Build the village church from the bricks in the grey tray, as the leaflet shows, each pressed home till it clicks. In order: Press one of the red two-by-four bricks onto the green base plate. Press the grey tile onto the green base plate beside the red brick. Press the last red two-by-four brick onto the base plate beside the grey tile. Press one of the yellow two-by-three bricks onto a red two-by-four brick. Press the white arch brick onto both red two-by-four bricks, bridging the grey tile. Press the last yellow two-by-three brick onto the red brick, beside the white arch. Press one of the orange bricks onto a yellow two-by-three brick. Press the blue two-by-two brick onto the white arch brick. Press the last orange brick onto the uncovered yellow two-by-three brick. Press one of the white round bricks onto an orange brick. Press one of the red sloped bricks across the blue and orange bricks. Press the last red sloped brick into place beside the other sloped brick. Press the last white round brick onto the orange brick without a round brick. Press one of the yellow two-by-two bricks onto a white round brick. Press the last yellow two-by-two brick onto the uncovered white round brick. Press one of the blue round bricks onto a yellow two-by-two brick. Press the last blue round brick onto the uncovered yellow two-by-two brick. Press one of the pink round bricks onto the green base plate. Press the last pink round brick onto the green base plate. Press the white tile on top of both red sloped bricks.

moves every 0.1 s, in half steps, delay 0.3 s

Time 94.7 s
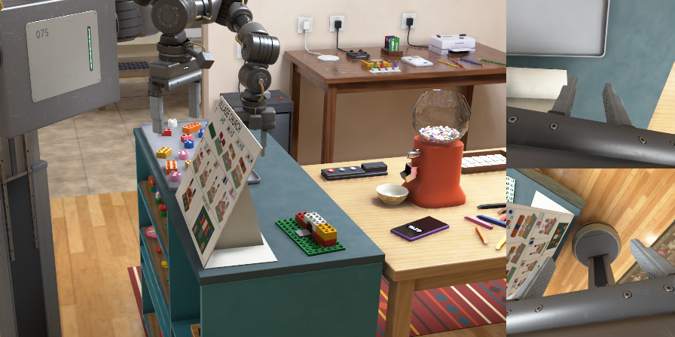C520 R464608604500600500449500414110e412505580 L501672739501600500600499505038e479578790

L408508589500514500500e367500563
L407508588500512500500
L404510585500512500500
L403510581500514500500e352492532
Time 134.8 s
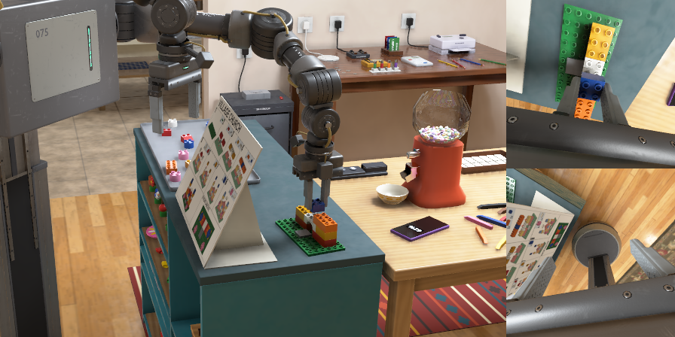C520 R464608604500600500449500414110e412505580 L541678661500600501593500538030e513583708

L500512497
L499512499
L500514500
L500516500
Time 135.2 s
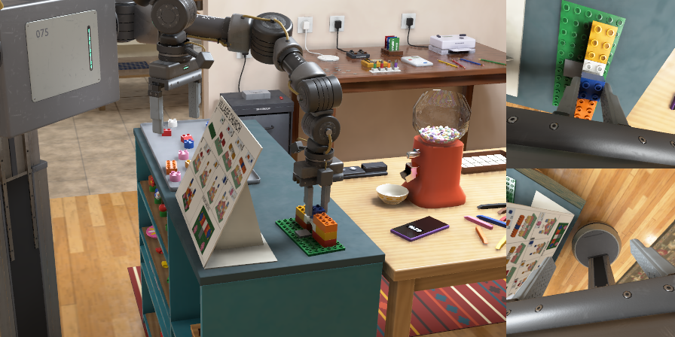C520 R464608604500600500449500414110e412505580 L541681660500600501593500538030e513585707

L499522501
L499526501
hold
hold
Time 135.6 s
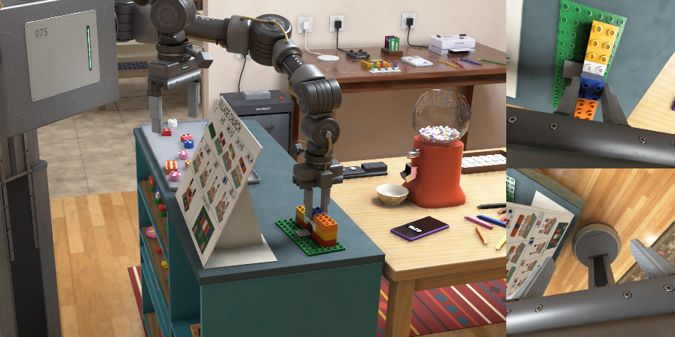C520 R464608604500600500449500414110e412505580 L541683660501600500593499537030e513586706

hold
L499512501
L499502501501500501514
L499500501
hold
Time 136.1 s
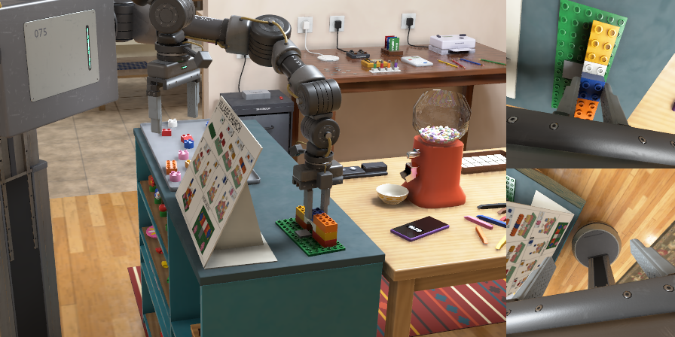C520 R464608604500600500449500414110e412505580 L541683660501600500593499537030e513586706

hold
L500494500
L500478500
L500462500e503470509
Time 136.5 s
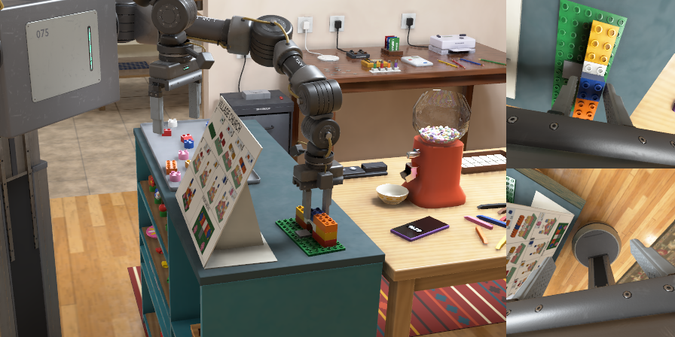C520 R465608604500600500449500414110e412505580 L541683660500600501593500537044e513586706

L495454510e505462520
L489458521
L479466545499502501500
L471476566499504501500
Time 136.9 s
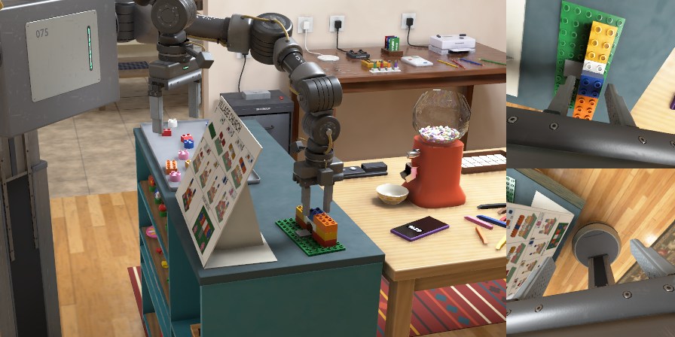C520 R465608604500600500449500414110e412505580 L541679660500600501593499537044e513582708

L460484592
L453492605500506500500
L447498616500506500500
L444502619501506501500
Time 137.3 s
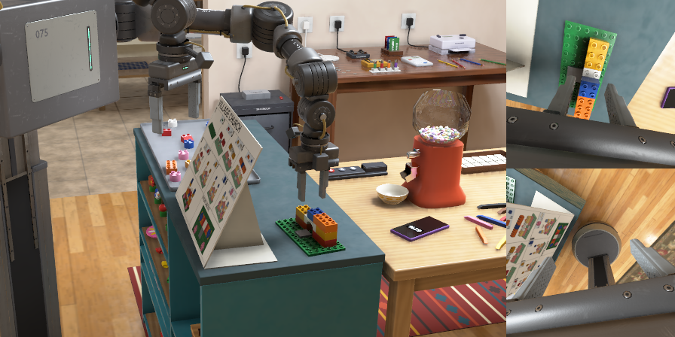C520 R464608603500600500449500414110e412505580 L537673669500600500593500536044e514578722

L444504619501506501500e467496619
L443504620501506501500e460496618
L444504619499506501500e454496617
L446504620499504501500
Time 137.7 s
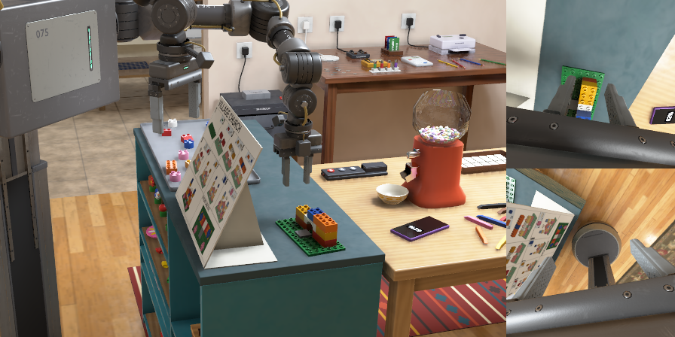C520 R464608604500600500449500414110e412505580 L528672691500600501594500533044e510578745

L444506619500506500500
L441504616501506501500
L437504614501506501500
L434504611500506500500
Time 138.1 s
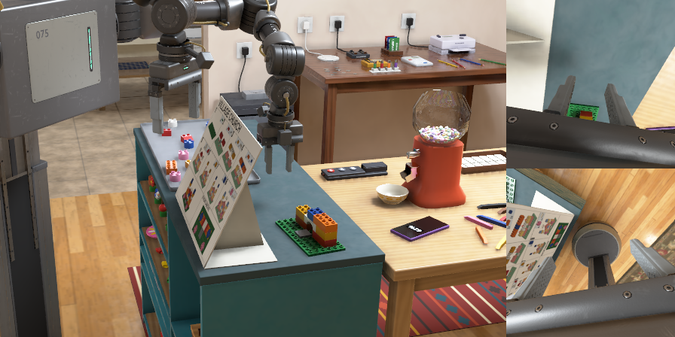C520 R464608604500600500449500414110e411505580 L518673713500600500596500529044e499577767

L430506610500506500500
L425506607500506500500
L416506601500506500500
L410506594500506500500
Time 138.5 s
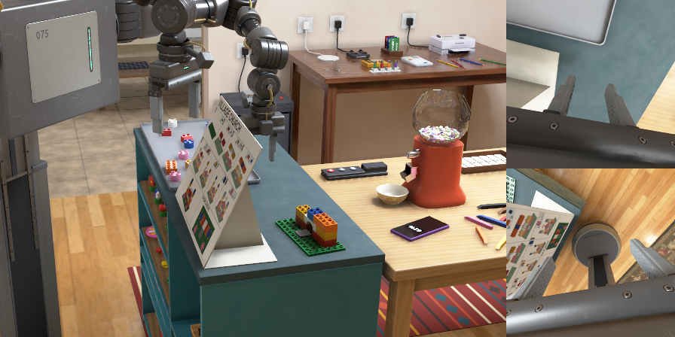C520 R465608604500600500449500414110e411505580 L506674734500600500597500525044e483579787

L401508582501506501500
L393508570501506501500e377502559
L384508552500506500500
L379510532500506500500
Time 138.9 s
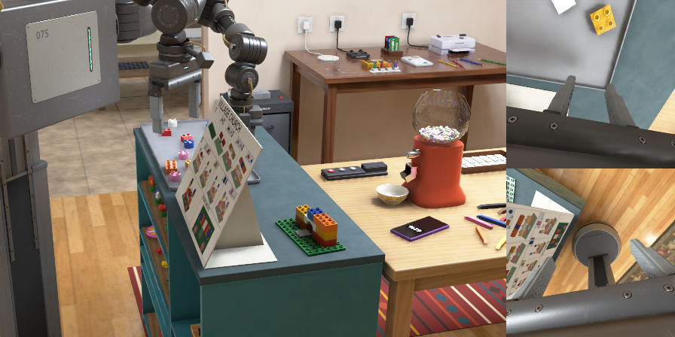C520 R464608604500600500449500414110e411505580 L491675753500600500598500521044e461579802

L375512519500506500500e399494524
L381512508500506500500e403500520
L392514502e410504513
L409518500500504500500e422508510
